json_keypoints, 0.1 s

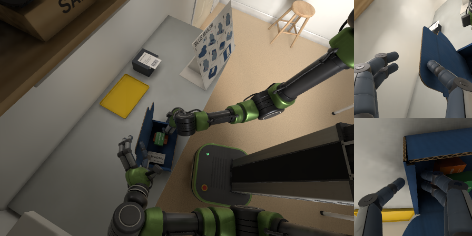R 521 -108 840, 34 6 -94, 1 100 7, 28, tips 0 -23 146, 12 22 147, -12 22 147. L 606 60 1071, 40 -90 -16, -52 -8 -85, 52, tips 0 35 146, 12 -33 146, -12 -34 147. Base. Camera 492 170 1617, -2 -39 -92, -98 -17 9
{"right": {"points": [479.9, -116.0, 952.5, 520.4, -132.5, 838.1, 520.9, -84.4, 841.5], "thumb": [0.0, -23.2, 145.7], "index": [11.5, 22.2, 146.6], "middle": [-11.5, 22.0, 146.9]}, "left": {"points": [558.5, 168.5, 1089.6, 587.5, 57.0, 1040.6, 624.7, 62.9, 1101.4], "thumb": [0.0, 35.0, 145.9], "index": [11.5, -33.3, 146.1], "middle": [-11.5, -33.9, 146.6]}, "base": [0.0, 0.0, 0.000]}

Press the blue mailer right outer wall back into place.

{"right": {"points": [480.3, -116.3, 952.5, 520.7, -129.5, 838.4, 521.2, -88.0, 841.4], "thumb": [0.0, -17.2, 145.7], "index": [11.5, 17.2, 146.6], "middle": [-11.5, 16.0, 146.9]}, "left": {"points": [559.0, 167.5, 1087.9, 587.4, 56.8, 1036.8, 625.2, 61.7, 1097.2], "thumb": [0.0, 35.7, 146.0], "index": [11.5, -33.4, 146.4], "middle": [-11.5, -34.6, 146.3]}, "base": [0.1, 0.1, 0.000]}
